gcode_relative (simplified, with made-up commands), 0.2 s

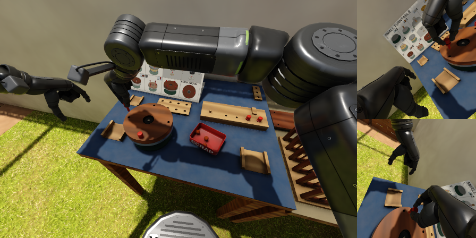R 462 225 173, 0 -1 -100, 58 82 -1, 3, tips 15 34 124, 16 58 125, 6 45 62, -10 42 56, -22 41 51. L 442 398 151, 0 0 -100, -96 30 0, 56, tips 15 2 124, 15 -95 125, 6 -44 74, -10 -40 66, -21 -39 60. Base. Head 6 40. Camera 156 13 463, 65 7 -76, 10 -100 -1

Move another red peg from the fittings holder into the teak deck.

T1 G91 G1 X-1.1 Y5.6 Z-16.1 A0.0 B0.0 C0.0 S0.0
T2 G91 G1 X0.0 Y0.0 Z0.0 A0.0 B0.0 C0.0 S56.2
